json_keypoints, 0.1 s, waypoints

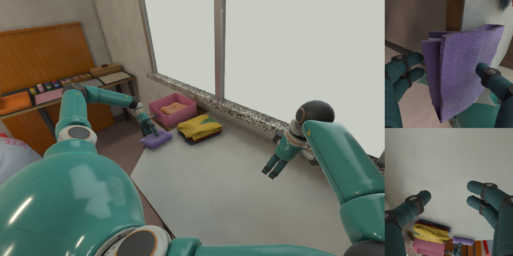R 563 -203 135, 10 32 -94, -98 -15 -15, 49, tips 0 -34 145, 12 32 147, -12 33 147. L 443 393 -6, -1 -79 -61, 0 -61 79, 72, tips 0 45 145, 12 -44 147, -12 -43 147. Base. Camera 105 -401 598, 50 66 -56, 77 -64 -8
{"right": {"points": [550.9, -241.7, 248.0, 596.3, -197.8, 140.2, 528.8, -208.4, 129.7], "thumb": [0.0, -33.6, 145.5], "index": [11.5, 32.4, 146.7], "middle": [-11.5, 32.9, 146.8]}, "left": {"points": [443.9, 487.5, 67.8, 443.0, 364.5, 30.8, 443.0, 420.6, -41.9], "thumb": [0.0, 45.4, 145.4], "index": [11.5, -43.8, 146.6], "middle": [-11.5, -43.5, 146.6]}, "base": [0.0, 0.0, 0.000]}

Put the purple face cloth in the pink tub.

{"right": {"points": [551.2, -241.3, 248.1, 596.2, -197.5, 140.2, 529.2, -208.3, 129.8], "index": [11.5, 32.1, 146.7], "middle": [-11.5, 32.7, 146.8]}, "left": {"points": [444.3, 488.5, 65.2, 443.4, 364.2, 31.6, 443.1, 419.4, -43.4], "thumb": [0.0, 45.9, 145.5], "index": [11.5, -43.6, 146.6], "middle": [-11.5, -43.8, 146.7]}, "base": [0.0, -0.4, 0.000]}
